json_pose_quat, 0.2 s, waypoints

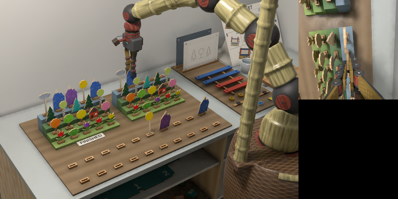R 658 397 163, 0 0 -100, 96 28 0, 3. Base. Camera -1031 849 1155, 80 -26 -55, -28 -96 4
{"arm": {"position": [0.658, 0.397, 0.163], "rotation": [0.001, 0.601, 0.799, -0.003], "gripper": 0.003}, "base": [0.000, 0.000, 0.000]}

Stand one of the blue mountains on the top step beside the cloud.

{"arm": {"rotation": [0.001, 0.604, 0.797, -0.002], "gripper": 0.021}}
